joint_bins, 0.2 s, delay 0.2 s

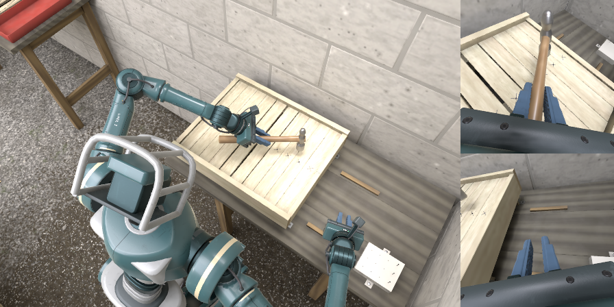R joints 83 104 -95 122 -98 24 6, 443 -413 157, 78 23 -58, 26 -96 -3, 16. L joints 112 24 -115 102 -99 27 35, 524 -53 205, 43 -60 -67, -82 -57 -1, 21. Torso joints 256. Base. Camera -81 -406 1287, 38 34 -86, 60 -80 -5

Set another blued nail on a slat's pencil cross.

138 137 114 117 124 131 131 38 127 128 128 128 126 127 130 1 130 128 128 128
